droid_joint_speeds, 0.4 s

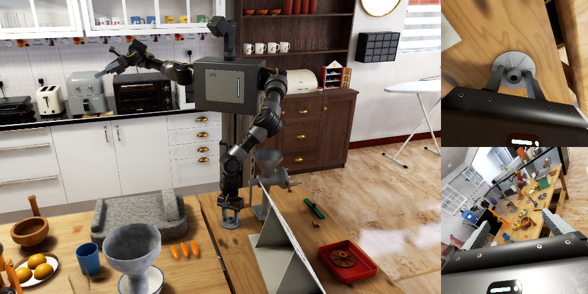R joints 72 112 -35 144 -58 -26 -17, 407 -541 614, 95 -24 -21, -31 -86 -41, 110. L joints 77 9 -126 59 -51 7 -43, 580 177 22, 0 0 -100, -15 -99 0, 46. Torso joints 868. Base. Camera 1742 550 926, -86 -31 -41, -33 94 -1

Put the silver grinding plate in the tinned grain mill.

[0.00, 0.00, 0.01, 0.00, 0.00, 0.00, 0.00, 0.00, 0.00, 0.00, 0.00, -0.01, 0.00, 0.01, 0.00, 0.93, 0.000, 0.000, 0.000, 0.000]
